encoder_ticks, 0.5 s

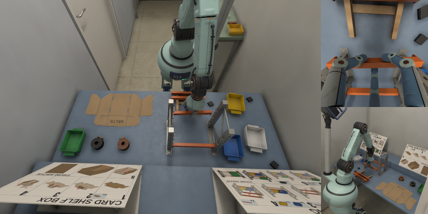R joints -7 20 122 -3 27 -52, 389 53 104, 3 0 -100, 48 88 2, 31, tips 0 -29 147, 26 13 147, -11 6 149. Torso joints 249. Base. Camera 803 -94 842, -52 -4 -86, -4 100 -2
1963,2279,3436,2013,2354,1462,31,0,-29,147,26,13,147,-11,6,149,249,0,0,2048

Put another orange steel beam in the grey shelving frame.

1963,2284,3436,2011,2341,1463,16,0,-27,146,23,14,147,-4,2,145,249,0,0,2048
